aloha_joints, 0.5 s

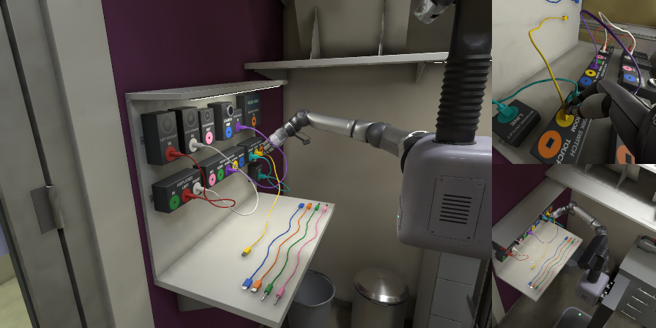R joints 80 72 110 67 -56 -59 -117, 600 -398 226, 75 -12 -66, 10 99 -6, 0, tips 7 36 105, 15 39 104, 5 37 58, -9 35 51. Torso joints 801. Base. Camera 163 662 534, 42 -86 -30, -90 -43 -4
[1.404, 1.253, 1.920, 1.174, -0.981, -1.035, -2.040, 0.00, 0.007, 0.036, 0.105, 0.015, 0.039, 0.104, 0.005, 0.037, 0.058, -0.009, 0.035, 0.051, 0.801, 0.000, 0.000, 0.000]

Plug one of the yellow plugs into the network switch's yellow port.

[1.404, 1.263, 1.917, 1.190, -0.983, -1.031, -2.034, 0.11, 0.013, 0.025, 0.105, 0.013, 0.056, 0.105, 0.005, 0.037, 0.062, -0.008, 0.034, 0.055, 0.801, 0.000, 0.000, 0.000]
